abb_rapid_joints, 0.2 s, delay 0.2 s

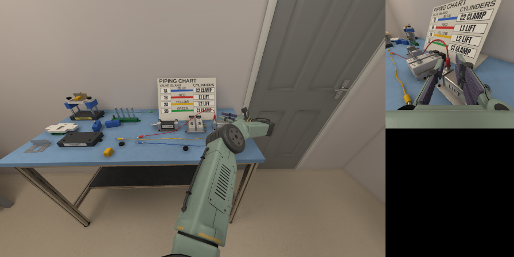R joints 32 104 130 51 132 100 -108, 857 -405 97, 85 52 -11, 52 -85 -4, 26. Torso joints 590. Base. Camera 241 -25 488, 79 -24 -57, -29 -96 0
MoveAbsJ [32.4,103.6,129.7,50.5,132.2,100.0,-108.2], vmax, fine, tool0;
g_MoveTo 25.6;
Set_torso [590.1];
Set_base [0.0,0.0,0.0];

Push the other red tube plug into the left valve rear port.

MoveAbsJ [20.7,111.8,116.9,68.3,127.0,90.3,-87.6], vmax, fine, tool0;
Set_torso [589.3];
